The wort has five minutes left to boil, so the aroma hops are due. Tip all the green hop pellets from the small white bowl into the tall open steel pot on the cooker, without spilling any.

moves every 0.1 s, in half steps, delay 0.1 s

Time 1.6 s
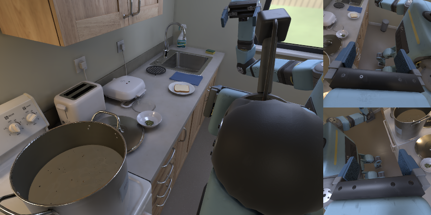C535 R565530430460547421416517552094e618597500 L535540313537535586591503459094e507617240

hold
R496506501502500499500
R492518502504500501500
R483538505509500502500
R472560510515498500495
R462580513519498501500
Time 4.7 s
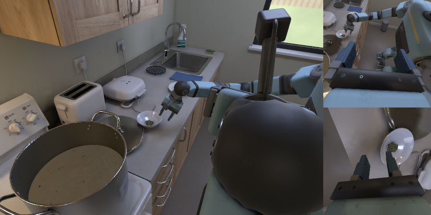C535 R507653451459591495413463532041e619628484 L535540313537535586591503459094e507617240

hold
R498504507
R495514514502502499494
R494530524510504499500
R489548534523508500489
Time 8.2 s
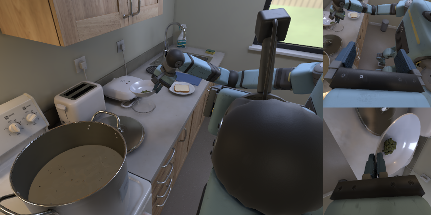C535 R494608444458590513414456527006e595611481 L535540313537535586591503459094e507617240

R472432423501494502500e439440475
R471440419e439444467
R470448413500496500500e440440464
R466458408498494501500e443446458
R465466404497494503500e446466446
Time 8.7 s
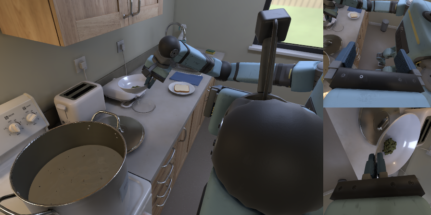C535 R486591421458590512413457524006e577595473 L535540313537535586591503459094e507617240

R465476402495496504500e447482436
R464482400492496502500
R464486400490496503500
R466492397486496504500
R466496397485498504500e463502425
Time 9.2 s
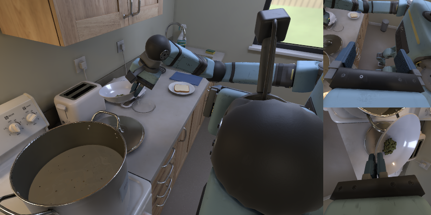C535 R476585393457590503413457523006e562588455 L535540313537535586591503459094e507617240

R464498398484498502500e466504420
R464502398484498502500
R464504398485498504500
R466506399485498504500
R469504411486500504500
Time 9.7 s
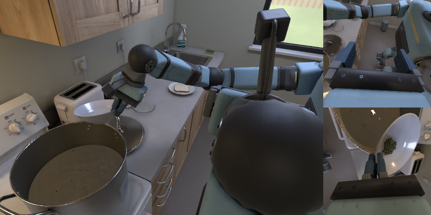C535 R465586365455589489413459528006e553587434 L535540313537535586591503459094e507617240

R473504424488500503500e486500435
R481502447490500503500
R490502470
R495500491
R499500498
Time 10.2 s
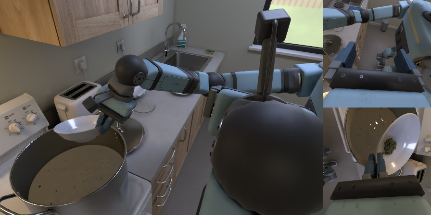C535 R460587349454587482413461531006e550586419 L535540313537535586591503459094e507617240

hold
hold
hold
R500496500493500498500
R500494500484500496500
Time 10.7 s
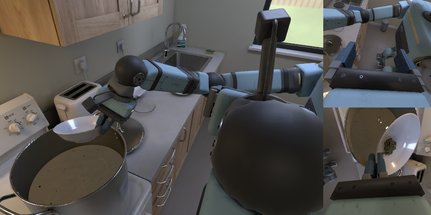C535 R460587349454587481413461531006e550586418 L535540313537535586591503459094e507617240

R500492500476500494500
R501490502469500492500
R501488502466500489500
R498486501466500489500
R498486501464500489500
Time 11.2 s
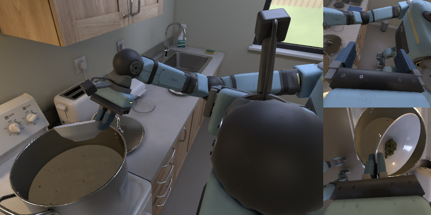C535 R460584349462582458411478539006e551591419 L535540313537535586591503459094e507617240

R499486502464502489500
R497488505464502491500
R497488505464500491500
R499490504464500489500e507522504
R499490504466500489500e508518508
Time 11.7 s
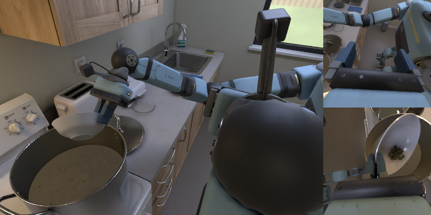C535 R459581350469566432410503543006e552598419 L535540313537535586591503459094e507617240

R500492506466500489500e507522502
R498492507464500489500
R497492505464500489500
R499494504464500489500e510526499
R500492506464500491500e510522508
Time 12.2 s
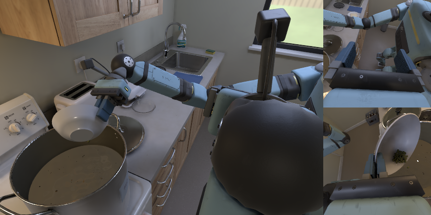C535 R459579351476543413411527538006e555604419 L535540313537535586591503459094e507617240

R498492509464500491500e510524499
R496490509464500489500
R496488507464500489500e509522493
R498486507464500489500e509520502
R498488509464500489500e509522495
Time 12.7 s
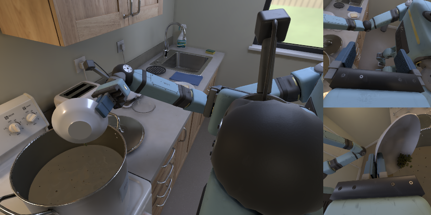C535 R458576353478513403415547525006e557610418 L535540313537535586591503459094e507617240

R499488511464500489500e510520497
R498490509466500491500e509520495
R498496507475502492500
R499498502484500494500
R501498502491500498500
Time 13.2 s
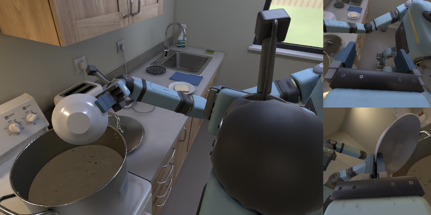C535 R457574356478486403420560510006e559616417 L535540313537535586591503459094e507617240

hold
hold
hold
hold
hold
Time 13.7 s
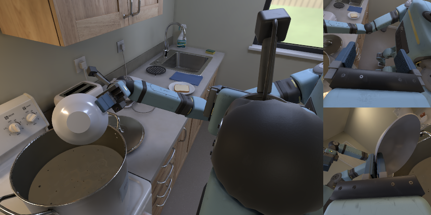C535 R457574356478484404421560508006e560617416 L535540313537535586591503459094e507617240

hold
hold
hold
hold
R499498498502500501500
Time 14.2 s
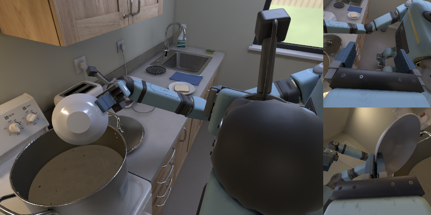C535 R457574356478484404421560508006e560617416 L535540313537535586591503459094e507617240

R501498498507500502500
R504498501515500502500
R505498505522502504500
R508496514529502507500
R515492525534500509500
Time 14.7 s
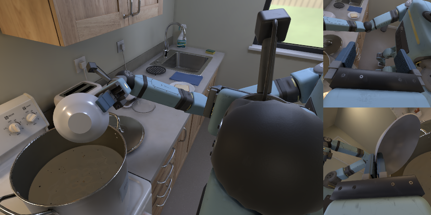C535 R458574356477498403419557517006e559614420 L535540313537535586591503459094e507617240

R519494538534502509500
R524492549534502509500
R528492563536502509500
R532494572536500509500
R534498578533500507500e519480568
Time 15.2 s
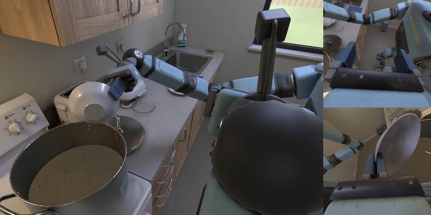C535 R465572370474529408416540536006e560607437 L535540313537535586591503459094e507617240

R533500582533502507500e523480568
R533504584536502509500e525478568
R535508584536500509500
R535516582533500507500
R533520584533502507500
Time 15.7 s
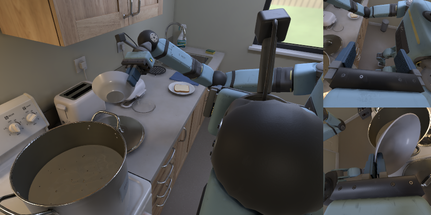C535 R474573393470556423414520547006e567601456 L535540313537535586591503459094e507617240

R532524585535502507500
R531530583536500509500
R532538580536500509500
R532544580535502507500
R530550579535502507500e548506545
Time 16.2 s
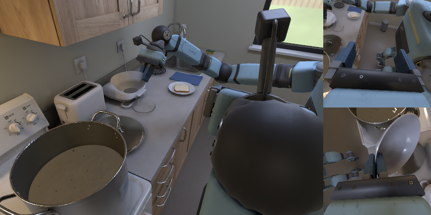C535 R483582416464576446414496552006e579598473 L535540313537535586591503459094e507617240

R528556577534502509500
R526564574534502509500
R525568570535502507500
R524574564535502507500
R521578561536502509500
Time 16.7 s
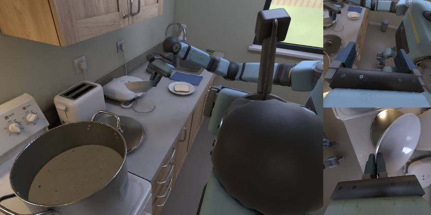C535 R491600437457586474417472548006e593600485 L535540313537535586591503459094e507617240

R520584557536502509500
R518590551535502507500
R515592546533502507500
R514594542533500507500
R513596538531500506500
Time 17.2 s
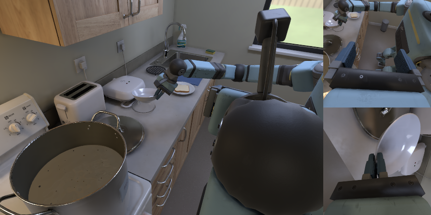C535 R496625451450586505420452536006e606605492 L535540313537535586591503459094e507617240

R511596532524502506500
R509598526514502505500
R508600523507500502500
R507596517
R505590511
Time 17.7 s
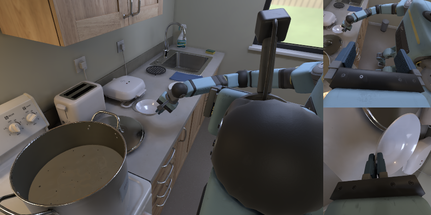C535 R498653459447583518422444528006e614613491 L535540313537535586591503459094e507617240

R504574505
R502558501
R502540499
R502526499
R500514500
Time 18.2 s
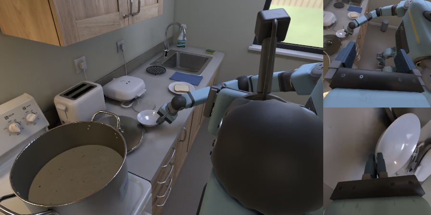C535 R499670461447583518422444528006e616620488 L535540313537535586591503459094e507617240

R500508500
hold
hold
hold
R500502500500500500522
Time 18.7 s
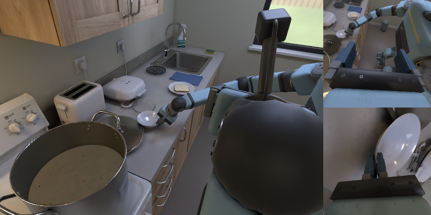C535 R499671461447583519422444528006e616621488 L535540313537535586591503459094e507617240

hold
hold
hold
R504494499
R509482495
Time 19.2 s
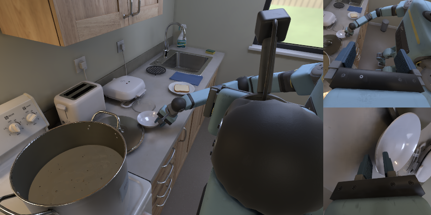C535 R499672461447583519422444528028e616621488 L535540313537535586591503459094e507617240

R521464492
R532442489
R538426487500500500520
R540420487
R538418487500500500537
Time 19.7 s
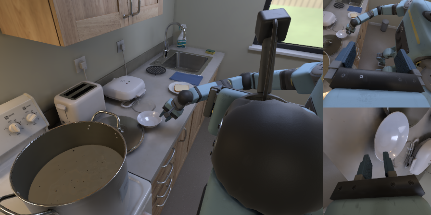C535 R507657458447582519423443528040e621617492 L535540313537535586591503459094e507617240

R534420489
R528434490
R519456493
R510476497
hold
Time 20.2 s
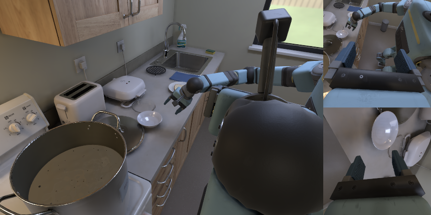C535 R515640455446582519423443528066e625610497 L535540313537535586591503459094e507617240

R500498500499500498503
hold
hold
hold
hold
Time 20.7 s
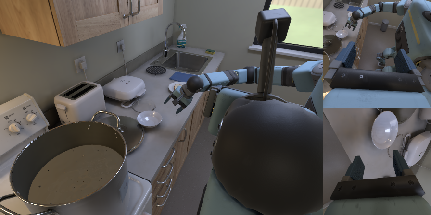C535 R515639455447583518422444528069e625609497 L535540313537535586591503459094e507617240

hold
hold
hold
hold
hold
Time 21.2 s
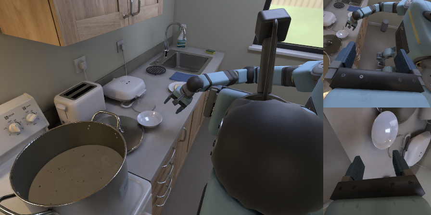C535 R515639455447583519422444528069e625609497 L535540313537535586591503459094e507617240

hold
hold
hold
hold
hold
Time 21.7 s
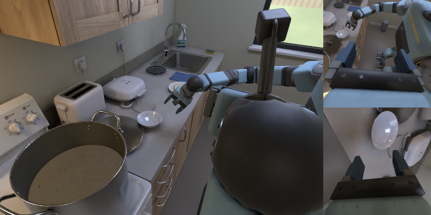C535 R515639455447583519422444528069e625609497 L535540313537535586591503459094e507617240

hold
hold
hold
hold
hold
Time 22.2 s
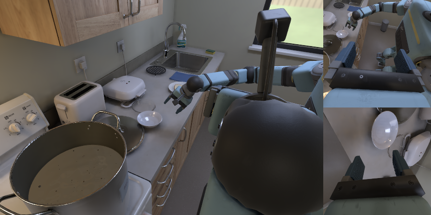C535 R515639455447583519422444528069e625609497 L535540313537535586591503459094e507617240

done
